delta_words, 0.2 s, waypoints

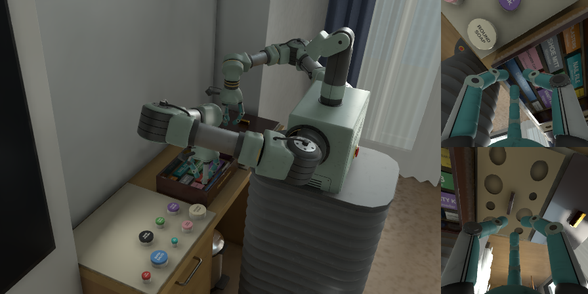R 79 854 1591, 0 100 0, 66 0 75, 26, tips 0 -21 147, 18 10 147, -18 10 147. L -12 881 1232, -1 100 4, -91 -3 40, 27, tips 0 24 146, 17 -10 146, -17 -10 146. Base. Camera 985, 3 52 85, 100 -5 0

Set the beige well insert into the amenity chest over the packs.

R left 10 down 45 near 3 ccw 15 open 1t500499500i500500500m500500500 L left 24 near 73 tipnear 1 close 1t500499500i498501499m502501499 B500500500
